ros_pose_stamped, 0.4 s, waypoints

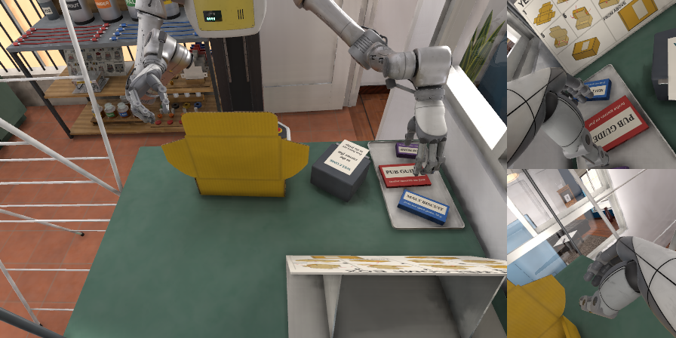R 649 -140 200, 72 52 -47, 59 -81 1, 25, tips 15 30 134, 25 71 135, 7 71 135, -12 72 132. L 725 540 79, 1 0 -100, -100 -3 -1, 92, tips 10 3 134, 25 -105 136, 6 -105 136, -12 -106 131. Base. Camera 1301 173 690, -66 -7 -75, -3 100 -7
right_pose: {position: {x: 0.6491, y: -0.1404, z: 0.2000}, orientation: {x: -0.814, y: -0.266, z: -0.492, w: 0.156}}
right_gripper: {position: 0.0248}
right_thumb: {thumb_x: 0.0152, thumb_y: 0.0300, thumb_z: 0.1341}
right_index: {index_x: 0.0245, index_y: 0.0710, index_z: 0.1350}
right_middle: {middle_x: 0.0066, middle_y: 0.0712, middle_z: 0.1355}
right_ring: {ring_x: -0.0117, ring_y: 0.0718, ring_z: 0.1316}
left_pose: {position: {x: 0.7251, y: 0.5395, z: 0.0791}, orientation: {x: -0.719, y: 0.695, z: -0.005, w: 0.002}}
left_gripper: {position: 0.0922}
left_thumb: {thumb_x: 0.0098, thumb_y: 0.0031, thumb_z: 0.1338}
left_index: {index_x: 0.0248, index_y: -0.1054, index_z: 0.1359}
left_middle: {middle_x: 0.0062, middle_y: -0.1051, middle_z: 0.1356}
left_ring: {ring_x: -0.0117, ring_y: -0.1058, ring_z: 0.1313}
base: {forward: 0.0000, left: 0.0000, turn_left: 0.000}

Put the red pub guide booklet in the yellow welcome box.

right_pose: {position: {x: 0.6493, y: -0.1401, z: 0.1999}, orientation: {x: -0.814, y: -0.266, z: -0.492, w: 0.156}}
right_gripper: {position: 0.0250}
right_thumb: {thumb_x: 0.0149, thumb_y: 0.0299, thumb_z: 0.1341}
right_index: {index_x: 0.0246, index_y: 0.0711, index_z: 0.1350}
right_middle: {middle_x: 0.0066, middle_y: 0.0711, middle_z: 0.1358}
left_pose: {position: {x: 0.7336, y: 0.5376, z: 0.0158}, orientation: {x: -0.724, y: 0.690, z: -0.006, w: 0.003}}
left_gripper: {position: 0.0920}
left_thumb: {thumb_x: 0.0094, thumb_y: 0.0039, thumb_z: 0.1337}
left_index: {index_x: 0.0247, index_y: -0.1057, index_z: 0.1360}
left_middle: {middle_x: 0.0062, middle_y: -0.1048, middle_z: 0.1356}
left_ring: {ring_x: -0.0117, ring_y: -0.1055, ring_z: 0.1312}
